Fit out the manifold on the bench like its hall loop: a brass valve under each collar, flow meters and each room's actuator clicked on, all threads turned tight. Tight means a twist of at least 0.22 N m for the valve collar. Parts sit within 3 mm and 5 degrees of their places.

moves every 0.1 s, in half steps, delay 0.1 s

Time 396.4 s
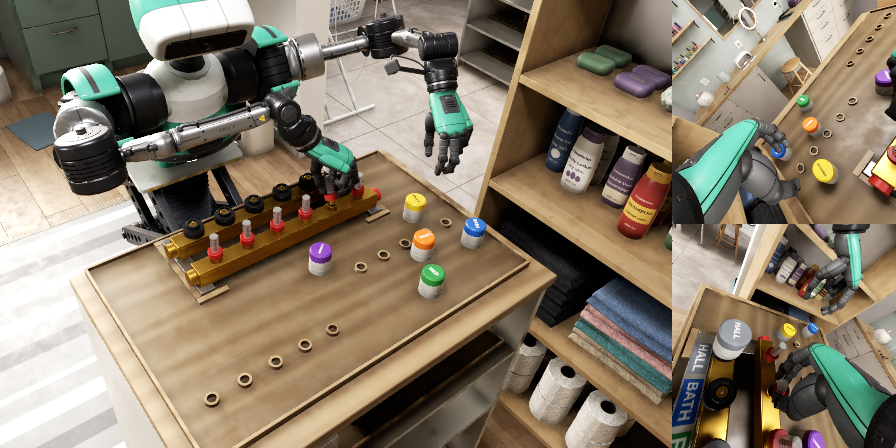C541 R511690490500600500599500514017t515530624i524561625m507563626r490542558l478541552e410652449 L562675497500600500470500595048t515484624i524422625m506422625r490460566l479461559e542657599

Rl500500499
Rt499512497i500498500m500491496r500500498l500500499
Rt499511497m500490496
R500508500t499510497r500500499l500501499
R500512502t499508497i500501500m500491496
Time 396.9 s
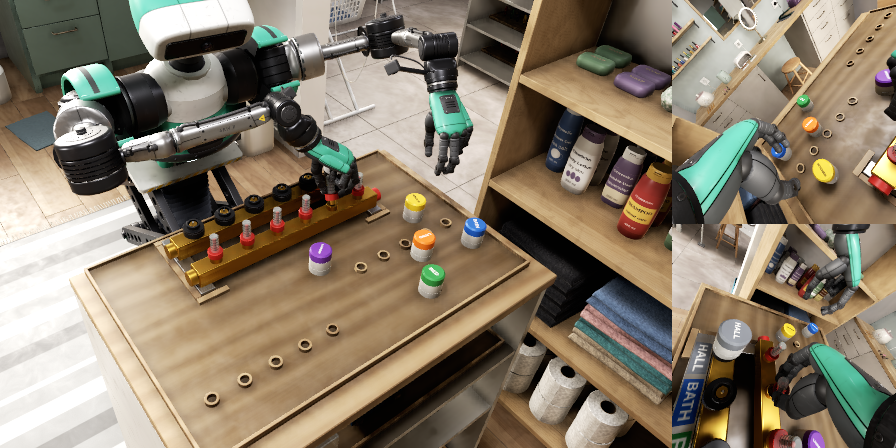C541 R511690490500600500599500514014t516532624i523558624m506564626r490543557l478541552e410652449 L562675497500600500470500595048t515484624i524422625m506422625r490460566l479461559e542657599

R500514502t499507498
R500512502t499506499i500502501m500492497
R498516500t499508498i500501500
R498520500t499512497i500498500m499491497
Rt499513496i500497499m499490496
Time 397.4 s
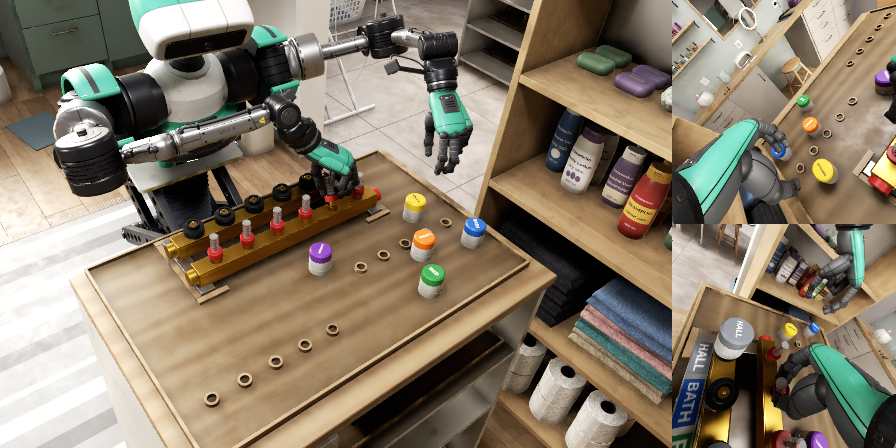C541 R511692491500600500599500515015t516531624i523559624m506563625r490543556l478542551e410653449 L562675498500600500470500595048t515484624i524422625m506422625r490460566l479461559e542657599

Rt498515495i500497499m499489496
Rt498516495i500497499m500488496
Rt497517494m500487495
Rt497519493i499496498m500486494
R501514494t497518494i499497499
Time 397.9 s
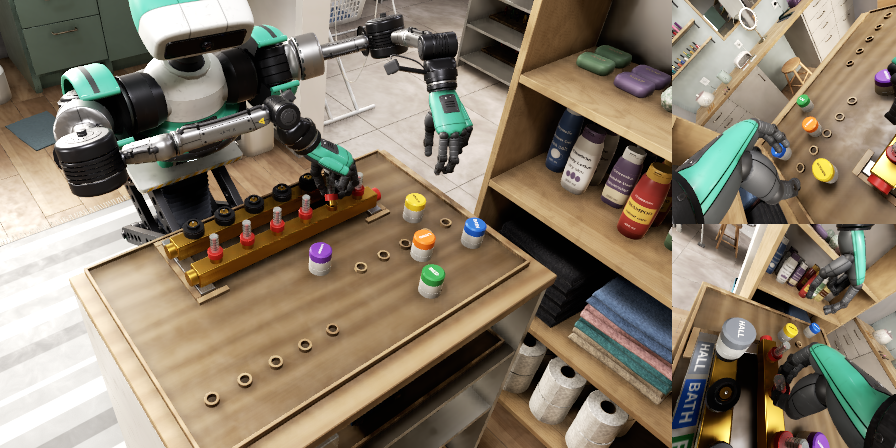C541 R511692491501600500599499515012t517532624i523556624m506563625r490543556l478542551e410653449 L562675498500600500470500595048t515484624i524422625m506422625r490460566l479461559e542657599

R502510492t497517494i499498499m500486495
R502508492t497518494
R503508495
R502508498t496516495m499487495
R502510500t495515495i500499500
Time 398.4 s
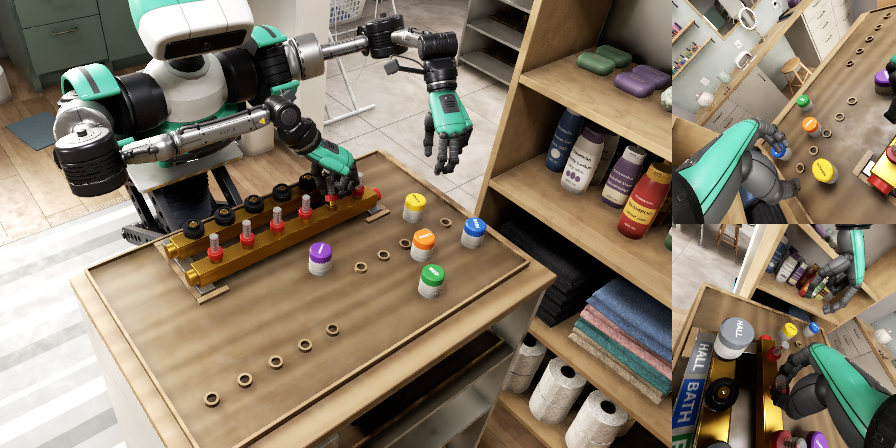C541 R511692490500600500599500514012t517533624i522557623m507563626r490543556l478542551e410653449 L562675498500600500470500595048t515484624i524422625m506422625r490460566l479461559e542657599

R500510502t495513496m499488495
R496510501t495512496i501500500
Rt496511496i501501500m500489495
R495508497t497510497i500501500m500489496
R495508495
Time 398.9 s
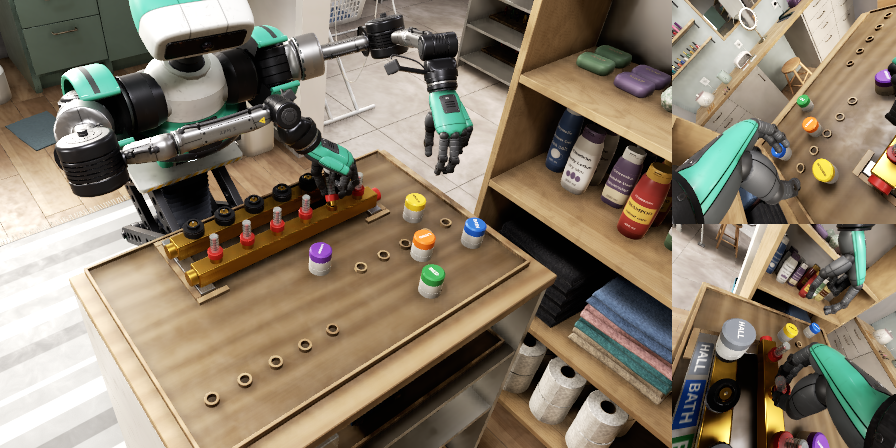C541 R511692491500600500599500515013t515532624i523557623m506564626r490543556l478542551e410653449 L562675498500600500470500595048t515484624i524422625m506422625r490460566l479461559e542657599

R495508493t498515495i499498499m499486495
R497508493t499517494i500497499m499485494
R500510492t499518494i500497499
R504510493t499519493i500496499m499484493
hold
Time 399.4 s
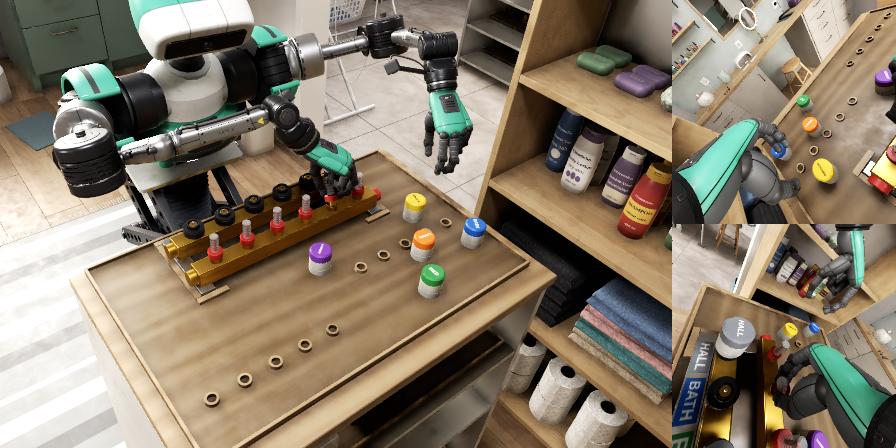C541 R510691490500600500599500515012t515533624i523556623m506564626r490543556l478542551e410653449 L562675498500600500470500595048t515484624i524422625m506422625r490460566l479461559e542657599

R503510497i499497499
R502510498t498518494
R500512500
R500516500t497516495i500498499m500485494
R500518498m500486494
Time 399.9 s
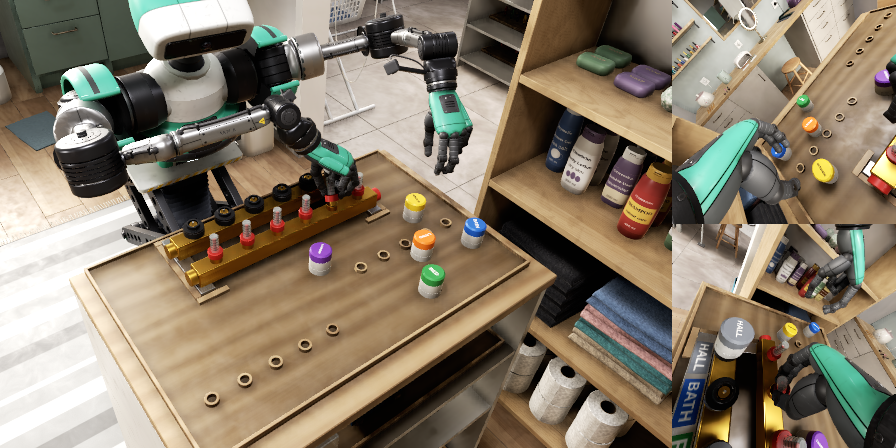C541 R511692491500600500599500514012t516533624i523556623m506564625r490543556l478542551e410653449 L562675498500600500470500595048t515484624i524422625m506422625r490460566l479461559e542657599

R501518496t497515496i500499500m500486495
Rt497515495m499487495
hold
Rt497513496i499500500m500488496
Rt496511497i500501500m500489496
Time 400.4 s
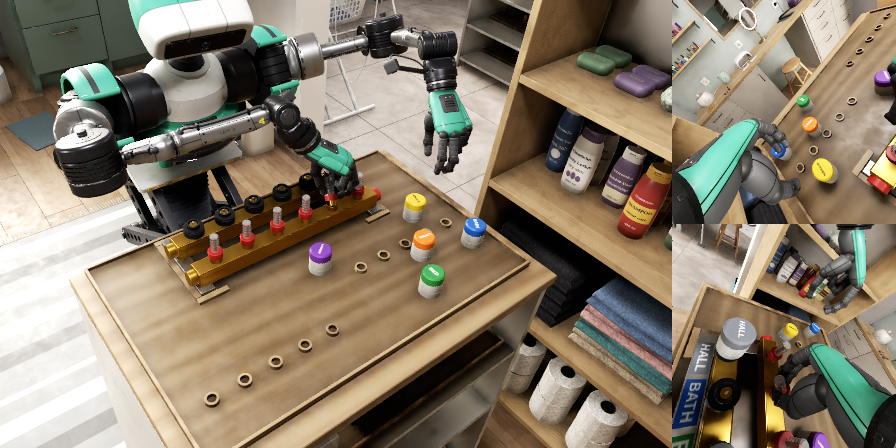C541 R511692491500600500599500515012t516532624i523556624m506564625r490543556l478542551e410653449 L562675498500600500470500595048t515484624i524422625m506422625r490460566l479461559e542657599

R502512490t496510497
R504508489
R506508491t496512496
R505510497t496514496i500499500m500488496
R502508502t497515495i500498499m500487495
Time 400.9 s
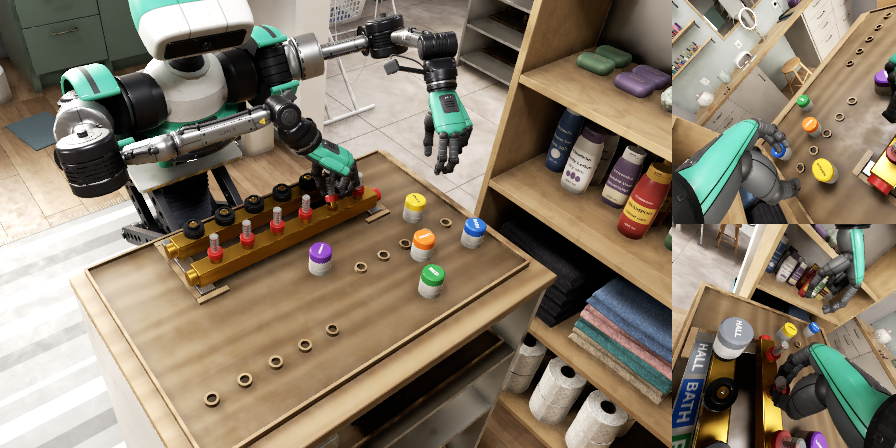C541 R511692490500600500599500514013t516532624i523557624m506563625r490543556l478542551e411653449 L562675498500600500470500595048t515484624i524422625m506422625r490460566l479461559e542657599

R499508506
R497508505t497514496m500488495e498492502
R493506505t498513496i500501500e498492502
R491506502e494490501
R492506498t500512497m499488496e494496499
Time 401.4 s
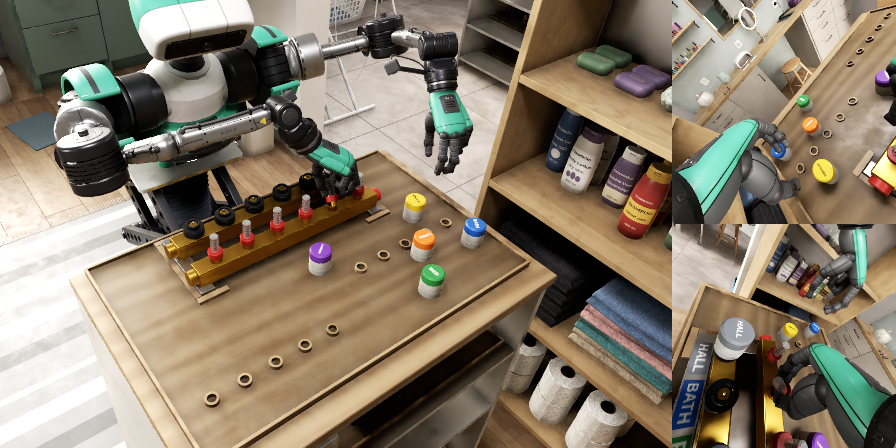C541 R511692491500600500599500514013t513531624i523556623m507564626r490543556l478542551e410653449 L562675497500600500470500595048t515484624i524422625m506422625r490460566l479461559e542657599

R495506495t501512497
R497506493
R500506492
R502508492t500511497i500501501
R503508495t500510497m499489496
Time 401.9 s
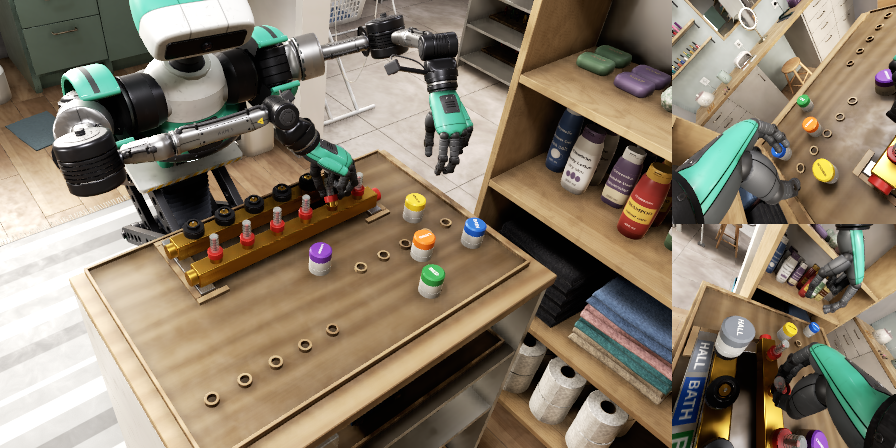C541 R510692490500600500599500515013t515532624i523556623m507564626r490543556l478542551e409652449 L562675498500600500470500595048t515484624i524422625m506422625r490460566l479461559e542657599

R504508499t499509498
R504510501t499507498i500501500m499490496
R499510504t498506498i500502500m500491497
R497512503t498505499m500493498
R497510503t499504499i500503501m500495498r500500501l501499501
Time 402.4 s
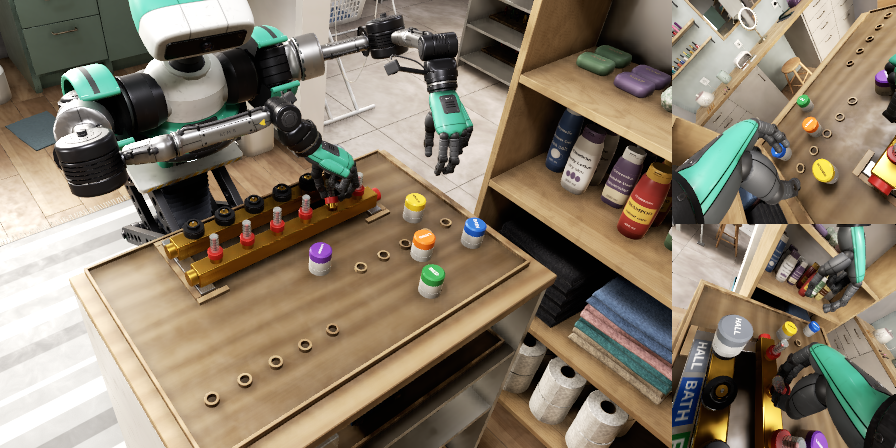C541 R511692490500600500599500514015t515530625i523558624m506563626r490543556l478542551e410653449 L562675497500600500470500595048t515484624i524422625m506422625r490460566l479461559e542657599

Rt500509498i500500501m500493498r500499502l501499502
R500510502t500512497i500498500m500492497r500500501l501499501
Rt500513496i500497499m500491497r500500499
Rt500510497i500499499m500491497l500501499
Rt500507498i500501500m500492497
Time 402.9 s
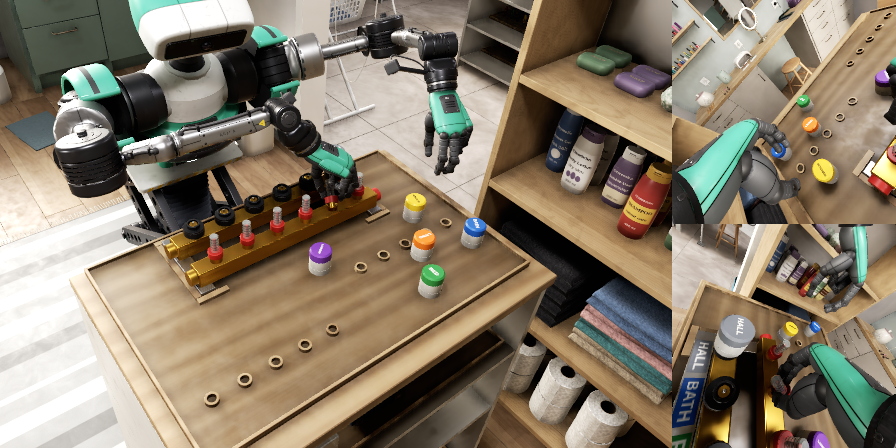C541 R511693490500600500599500514015t515531624i523558624m506563626r490542557l478541552e410653449 L562675497500600500470500595048t515484624i524422625m506422625r490460566l479461559e542657599

R498504500
R498494500t500510497i500499500m500491496
R498488500t500513496m499490496
R500486502t500511497r499501499
R500490502t500506498i500502500m500492497
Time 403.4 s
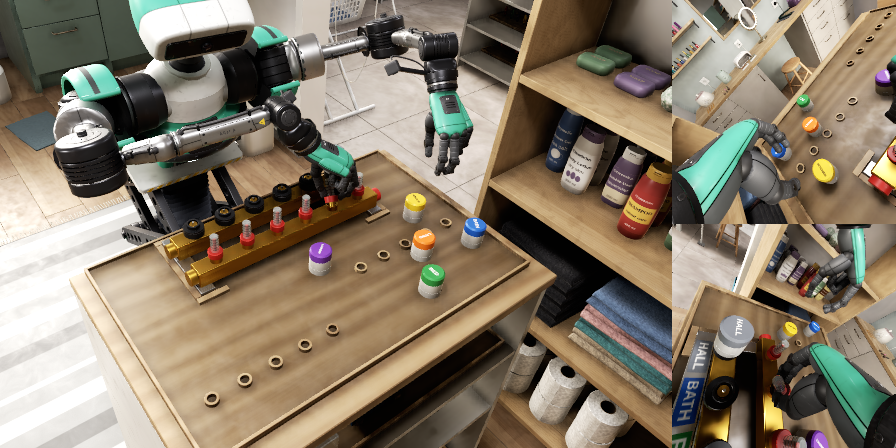C541 R511692490500600500599500514014t515531624i523558624m506563626r490542556l478542551e410653449 L563676497500600500470500595048t515484624i524422625m506422625r490460566l479461559e542657599

Rt500504499i500503501m500493498r500500501
Rl501499501
Rt499508498i500501500m500493497
Ri500499500
Rt499508498
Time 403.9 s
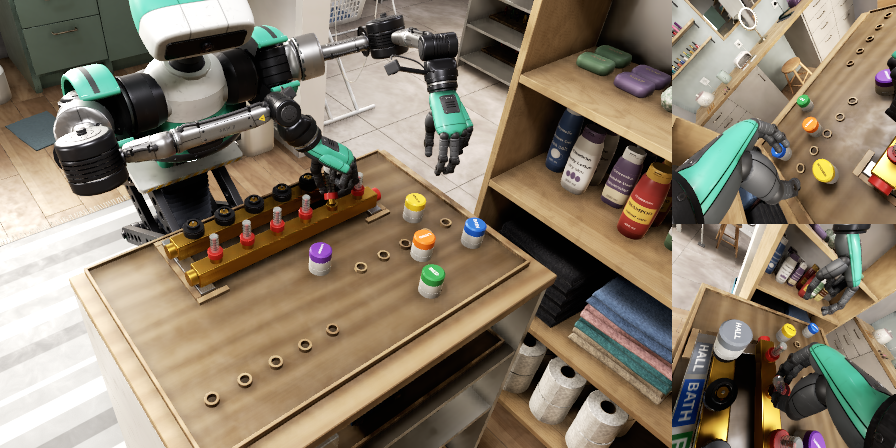C541 R511690490500600500599500515016t516530624i523560625m506563626r490543557l479541552e410652449 L562675497500600500470500595048t515484624i524422625m506422625r490460566l479461559e542657599

Rr500500499l500500499
hold
hold
R500498498510496502500t499507499i500501500
R501496496521494507500r500500501l500500501
R504494493531492509500t499506499
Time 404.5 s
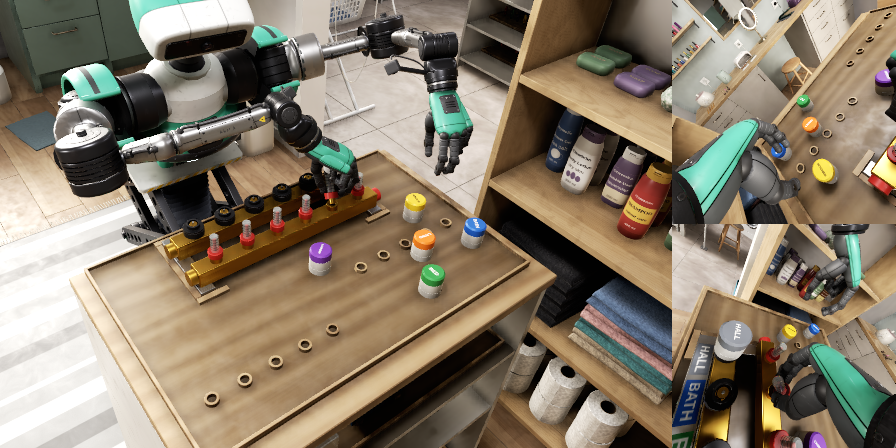C541 R511689490499600504599500516016t516530625i523560625m507563626r490542557l478541551e410653449 L562675498500600500470500595048t515484624i524422625m506422625r490460566l479461559e542657599

R503494495533490509500t499505499m499494498
R503496495534490512500t499504499i500501500m499495498r500500501l501500501
R503498495534492513500r500499502l501499502e518522504
R503500495534492513500m500495498
R503500495534492513500r500499502
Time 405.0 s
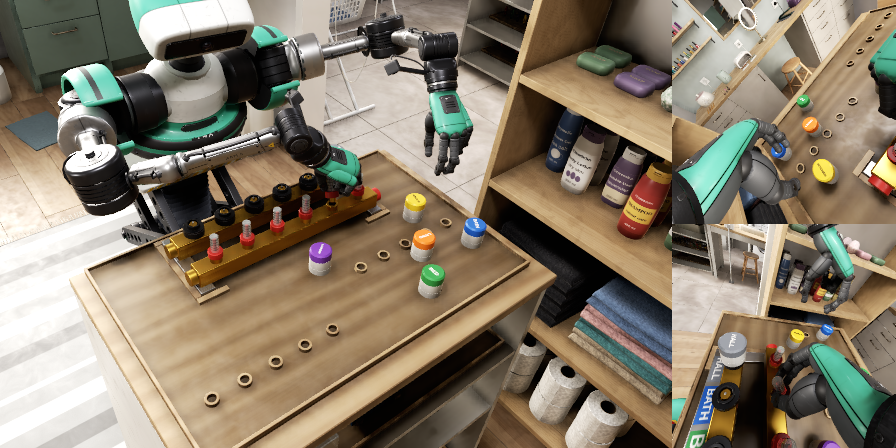C541 R511688490488594532597504524017t516530625i523561625m506563626r490542559l479540554e413661448 L562675497500600500470500595048t515484624i524422625m506422625r490460566l479461559e542657599

R503504495534492513500
R505504497534492513500
R505506497530492513500
R502506498524494511500
R502506498518496510500
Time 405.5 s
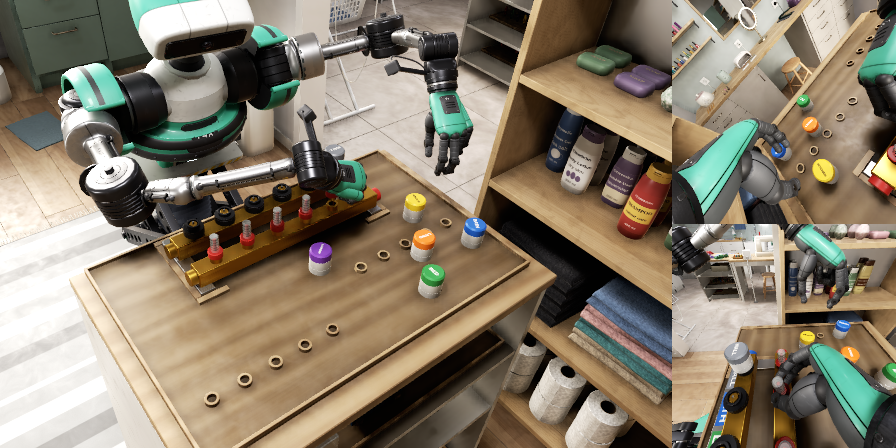C541 R512687489475580555594507532017t516530625i523561625m506563626r490541560l479540554e419669451 L563675497500600500470500595048t515484624i524422625m506422625r490460566l479461559e542657599

R500504498513498507500
R500504498507498504500
hold
hold
hold
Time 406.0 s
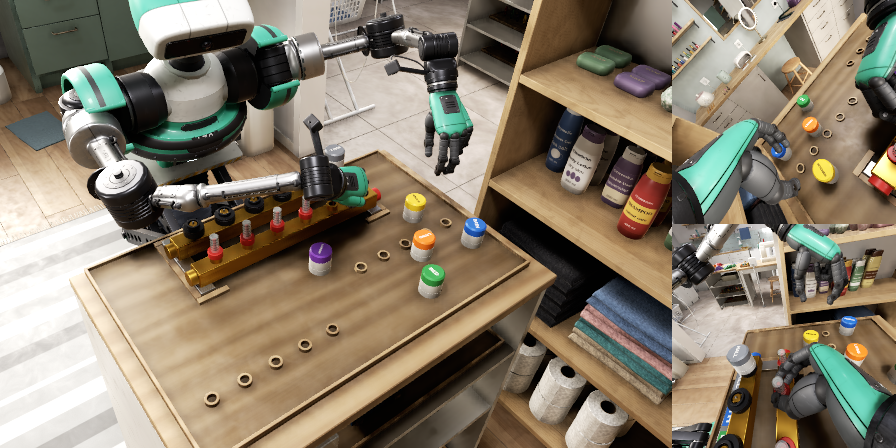C541 R512688489471574561593508535017t516530625i523561625m506563626r490541560l479540554e422671452 L562675497500600500470500595048t515484624i524422625m506422625r490460566l479461559e542657599

hold
R500504500
R502508498
R502512498
R500512500
R500512500
R500510500
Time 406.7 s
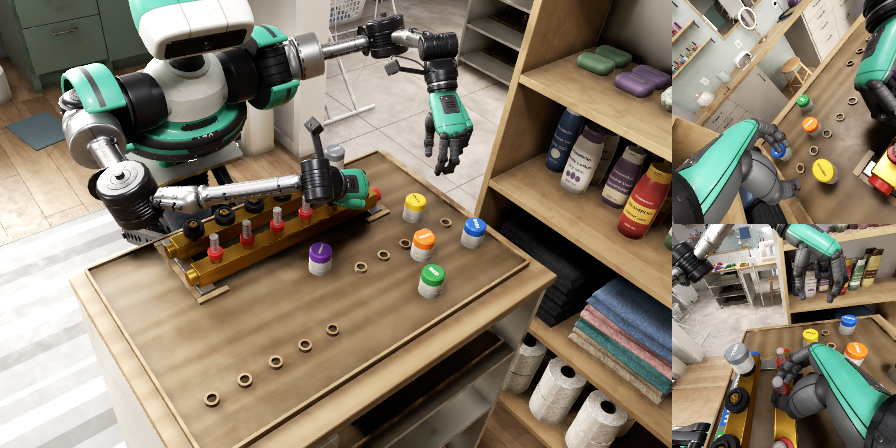C541 R513689489471574561593508535017t516530625i523561625m506563626r490541560l479540554e422672452 L563675497500600500470500595048t515484624i524422625m506422625r490460566l479461559e542657599

R500512500
R498510502
R498508500
hold
R500502500
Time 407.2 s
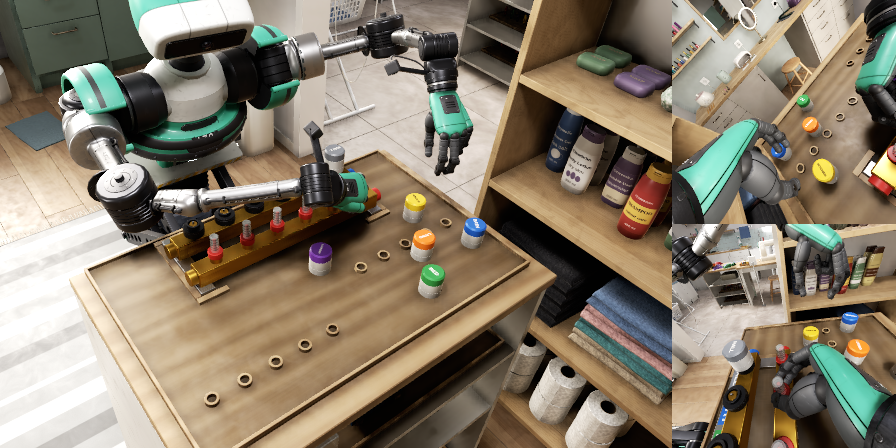C541 R512691489471574561593508535017t516530625i523561625m506563626r490541560l479540554e422673452 L562675497500600500470500595048t515484624i524422625m506422625r490460566l479461559e542657599

hold
hold
R500504500
R500506500
R500508500
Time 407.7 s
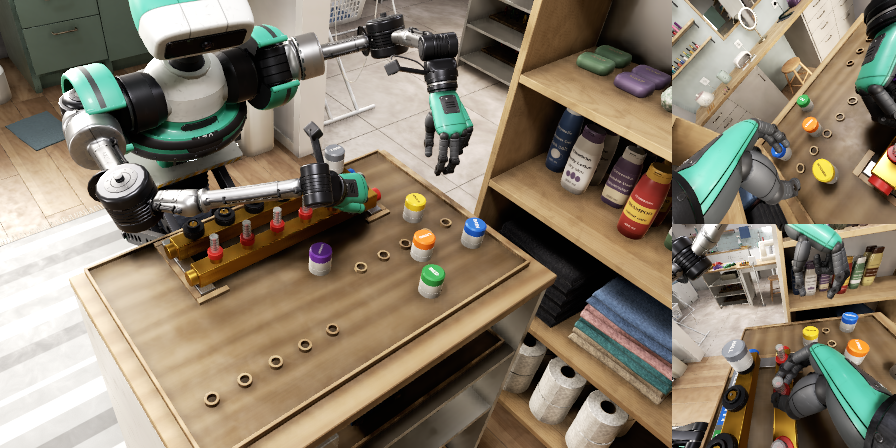C541 R513692489471574561593508535017t516530625i523561625m506563626r490541560l479540554e422673452 L562675497500600500470500595048t515484624i524422625m506422625r490460566l479461559e542657599

R500508502m500497499
Rt500501500m500499500
Rt500499500m500501500
Rt500498500i500502500m500501500
Rt500498500i500503500m500502500
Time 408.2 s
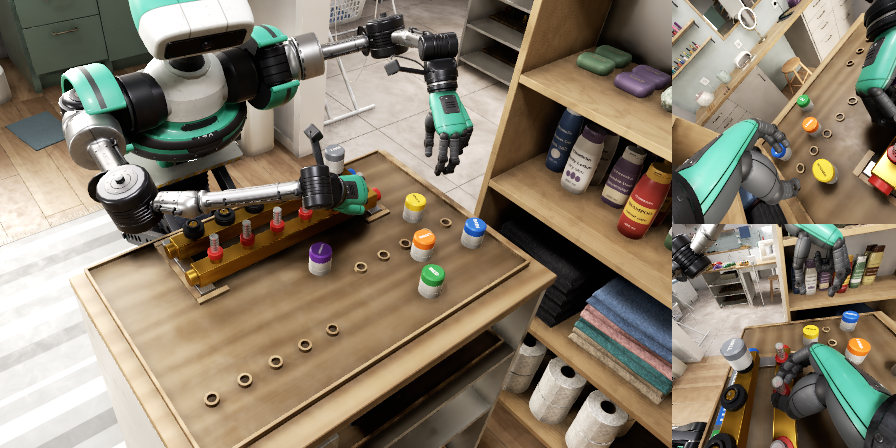C541 R513693489471574561593508535018t516529625i523561625m506564626r490541560l479540554e422674452 L562675497500600500470500595048t515484624i524422625m506422625r490460566l479461559e542657599

Rt500497500i500504500m500502500
Rt500494499i500506500m500506499r500500501l500500501
Rt500491499i500510500m500509499r500500502l500500502
Rt500493500r500499503l500500503
Rr500499503
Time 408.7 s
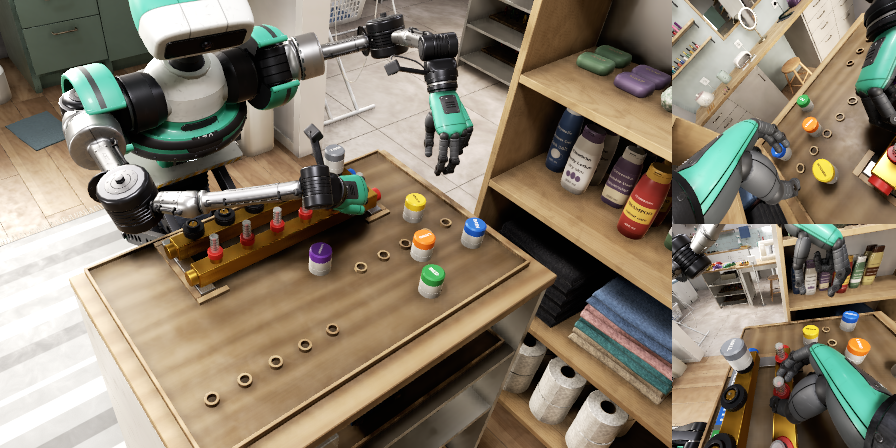C541 R513693489471574561593508535032t516523624i523569625m506570625r490541561l478540555e422674452 L562675497500600500470500595048t515484624i524422625m506422625r490460566l479461559e542657599

Rt500499500r500499503l500500502
Ri501501501
R498502500498500500500r500500502l500500501
R498500502491502496500l501499502e489480494
R496496501482504490500
R495494503472506486500
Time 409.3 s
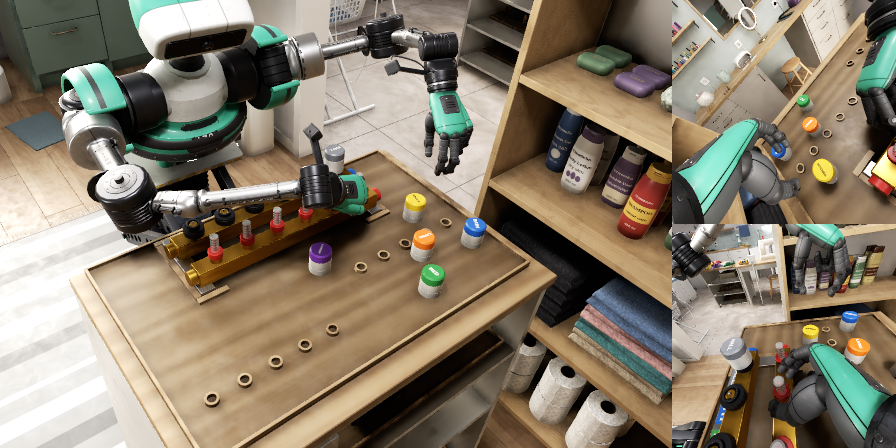C541 R513693489472576559594508534041t515519624i524575626m506574625r490540566l479540559e421673452 L563676497500600500470500595048t515484624i524422625m506422625r490460566l479461559e542657599

R495494505468506485500
R494494507467506485500
R495494505466506487500
R495496505466506487500
R495496505466506487500e482452498
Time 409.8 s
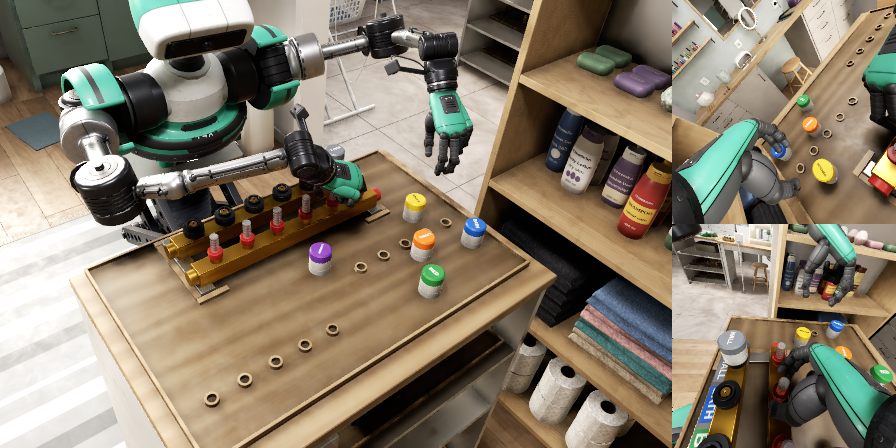C541 R512692489485591538596505527041t515519624i524575626m506574625r491540566l479539560e415666449 L562675497500600500470500595048t515484624i524422625m506422625r490460566l479461559e542657599

R495496505466508487500
R495494505466508487500
R495498505470506489500
R497498503473506490500
R497500503481506494500
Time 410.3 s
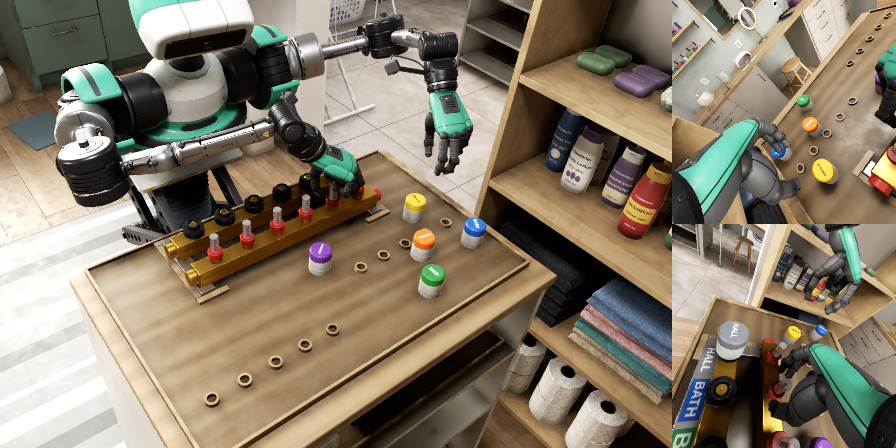C541 R511691489497599511598501521041t515519624i524575626m506574625r491540566l479539560e410656449 L562675497500600500470500595048t515484624i524422625m506422625r490460566l479461559e542657599

R497498503487504495500
R498500502492502498500
hold
R500502500
hold
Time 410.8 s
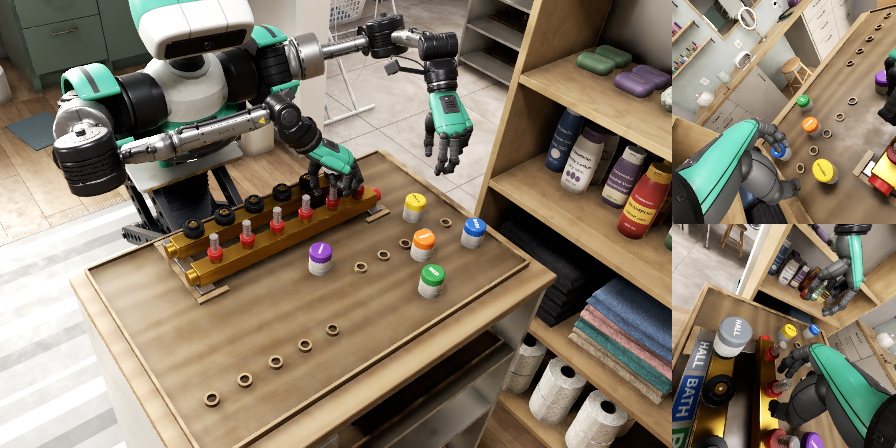C541 R511690489500600500598500518041t515519624i524575626m506574625r491540566l479539560e410652449 L562675497500600500470500595048t515484624i524422625m506422625r490460566l479461559e542657599

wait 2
R498504502t500503500i500496500m500497500
Rt500508500i500490500m500492500
Rt500512500i500486500m500488500
Rt499511500i500487499m500488500
Rt499510500i499493499m500493500
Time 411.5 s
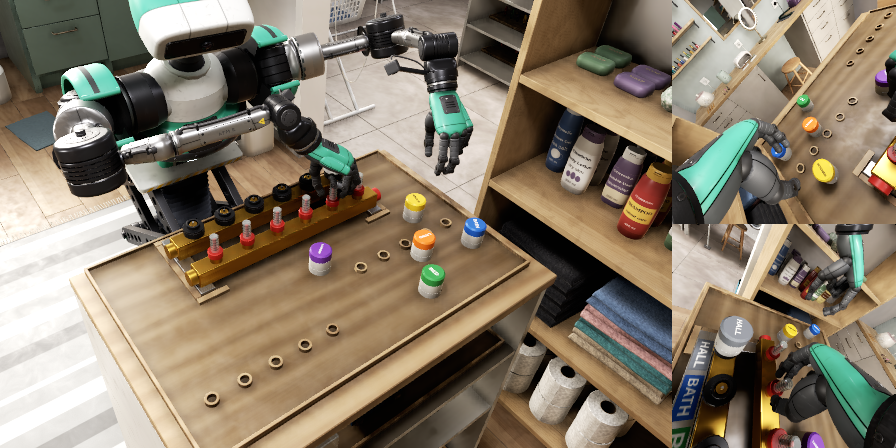C541 R511691489500600500598500518021t515528624i524563626m506565625r491540566l479539560e410653449 L562675497500600500470500595048t515484624i524422625m506422625r490460566l479461559e542657599

Rt500503500i499496500m500495500
Rt500503500m500497500
Rt501505498i500498499m500497498l500500499
Rt502519493i499492496m500492495r500500498l500500498
Rt503530487i498487494m499486493r500500497l500500497
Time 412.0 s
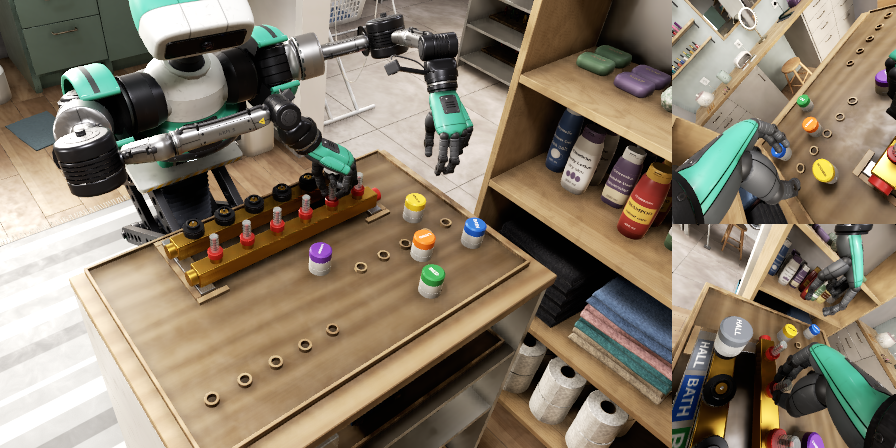C541 R511690489500600500598500518009t515534624i524557625m506559625r491540566l479539559e410653449 L562675497500600500470500595048t515484624i524422625m506422625r490460566l479461559e542657599

Rt503530486i497485494m499485493
R500506502t502522491i497489496m499487495r500500497l501500497
R500510502t501519492i497490496m500487494r500500497
R500516500l501501498
R500520500t501521491r499500497l500500498
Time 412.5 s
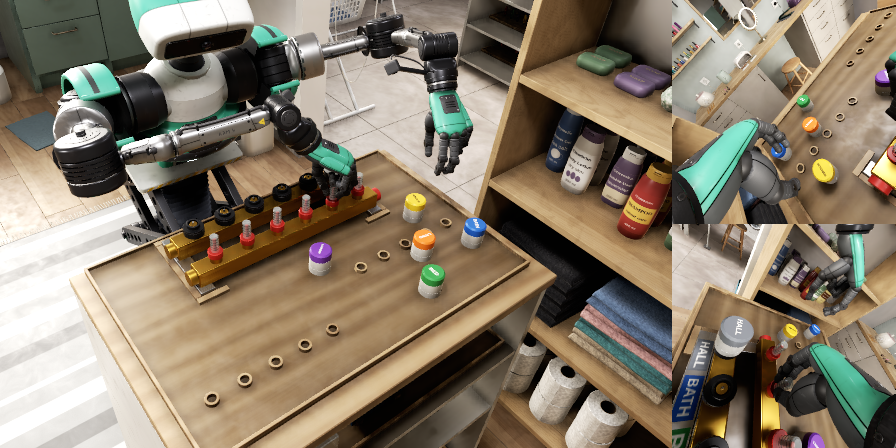C541 R511691490500600500598500518006t516537623i523556625m505559625r491540561l480539555e410653449 L562675497500600500470500595048t515484624i524422625m506422625r490460566l479461559e542657599

R500526500t502524490i498489496m500487494l500500498
R500530500t502528487i498487495m500485493r500501497l500500498
R498536500t503529486i498486494r500501498l500501498
R498542500i497487494r500501498
R498542500t503527487m498485493r500501499l500501499
